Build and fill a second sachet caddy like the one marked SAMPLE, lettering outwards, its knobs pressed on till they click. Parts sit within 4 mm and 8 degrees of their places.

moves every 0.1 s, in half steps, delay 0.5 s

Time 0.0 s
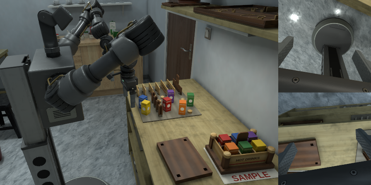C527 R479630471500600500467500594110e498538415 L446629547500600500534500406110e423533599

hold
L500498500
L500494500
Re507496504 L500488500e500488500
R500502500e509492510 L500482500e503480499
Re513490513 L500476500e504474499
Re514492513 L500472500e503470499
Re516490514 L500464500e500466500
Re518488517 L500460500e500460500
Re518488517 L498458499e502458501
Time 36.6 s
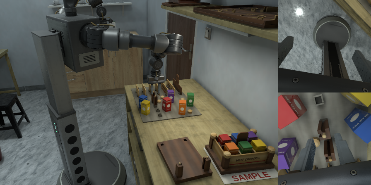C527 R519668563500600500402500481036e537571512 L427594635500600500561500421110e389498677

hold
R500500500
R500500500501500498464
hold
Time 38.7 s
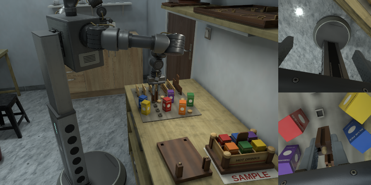C527 R519665552500600500402500481023e537569500 L427594635500600500561500421110e389498677

R500504375500498500500
R500504375
R500504375498498499500
R500502375498498499500
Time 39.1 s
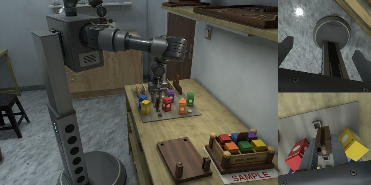C527 R520665528500600501402500479023e533567475 L428594634500600500561500421110e389498677

R498502375
R500502375500498500500
R501502378
R501504384500498500500
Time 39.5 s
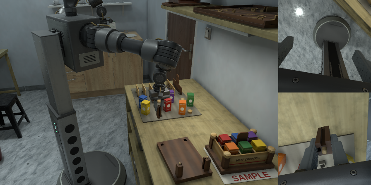C527 R520666503500600501402500478023e520565450 L428594635500600500561500421110e389498677

R500514407e439490462
R500524432
R502528465
R501526485
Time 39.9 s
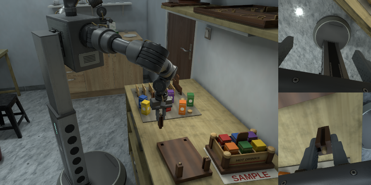C527 R520667479500600500403500477023e504562432 L427594635500600500561500421110e389498677

R501516498
hold
hold
hold
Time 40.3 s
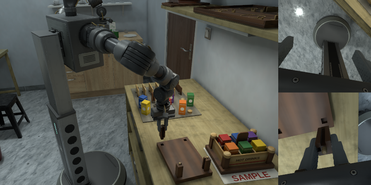C527 R521669460500600500403500476023e492560424 L427594634500600500561500421110e389498677

hold
R499506502
R499512502
R499518502
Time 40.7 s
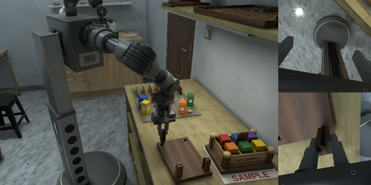C527 R521673458500600500403500476023e493560424 L428594635500600500561500421110e389498677

R500518500
R500520500
R498520499
R500518500
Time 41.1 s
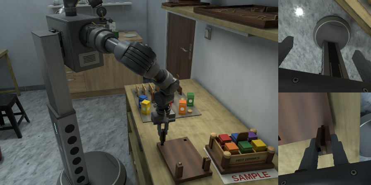C527 R521673458500600500403500476023e493560424 L427594635500600500561500421110e389498677

R500516500
hold
hold
hold
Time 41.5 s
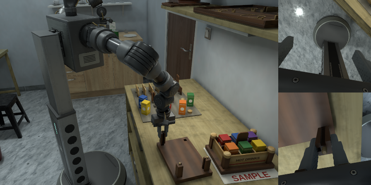C527 R521677458500600500403500476023e495561426 L428594635500600500561500421110e389498677

R500500500500498500510
hold
hold
hold
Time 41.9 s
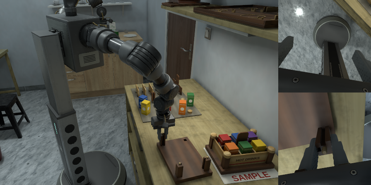C527 R521680458500600500403500476023e498562427 L428594635500600500561500421110e389498677

R500498500
R500486500
R500470500
R498448499
R498432499
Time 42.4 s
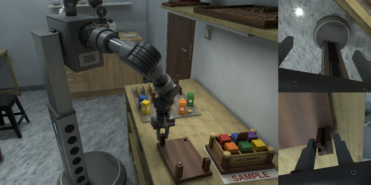C527 R521680458500600500403500475033e498562427 L427594635500600500561500421110e389498677

R499420502
R499422508500500500504
R500440525
R498464548500502500500
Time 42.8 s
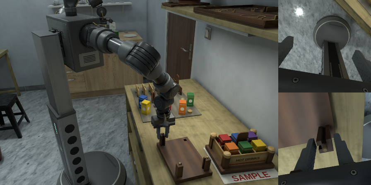C527 R521677458500600500403500475033e496561426 L428594635500600500561500421110e389498677

R498486582
R498498605
R499502622
R497504626499502502500
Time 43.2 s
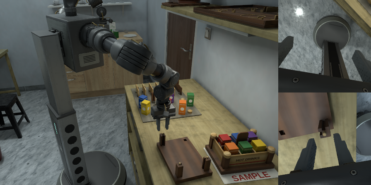C527 R521663459500600500403500475033e488558421 L427594634500600500561500421110e389498677

R495504625
R495504625500502500500
R495504625e592524609
R495504625500502500500e586518618
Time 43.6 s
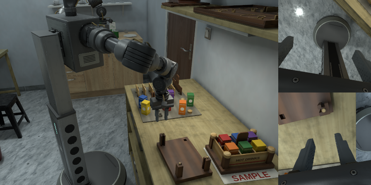C527 R520659472501600500403501476037e495559426 L427594634500600500561500421110e389498677

R497502626
R497502626500502500500
R495504625502502501500
R495504625e546498636
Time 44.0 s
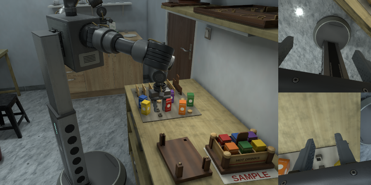C527 R519659497500600500403500477037e514564442 L428594635500600500561500421110e389498677

R496504623500502500500e539490640
R497502626
R495504625500502500500e516496634
R497502626e505490633
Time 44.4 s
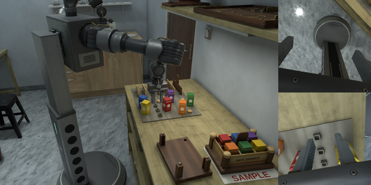C527 R518660521500600500402500478037e529568467 L428594635500600500561500421110e389498677

R497502621e499490622
R495506613500502500500e491498613
R496514592
R499522565
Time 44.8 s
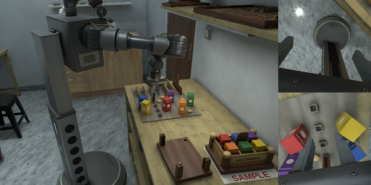C527 R517661545500600500402500480037e537568494 L427594635500600500561500421110e389498677

R498528535
R500526513
R500518500
hold
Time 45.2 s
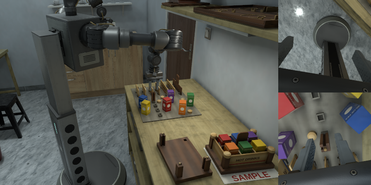C527 R516662569500600500402500481037e536567518 L427594635500600500561500421110e389497677

R500500500
hold
hold
R500514500
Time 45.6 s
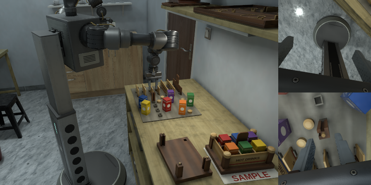C527 R516667578500600499402500481037e534570527 L427594635500600500561500421110e389498677

R503532499
R501548498
R502550501
R499544502
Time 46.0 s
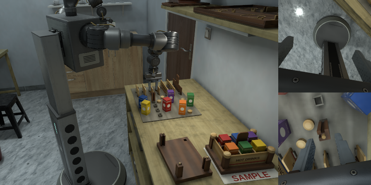C527 R516667578500600500402500481037e534571527 L427594635500600500561500421110e389498677

R500530500
R498516499
hold
hold
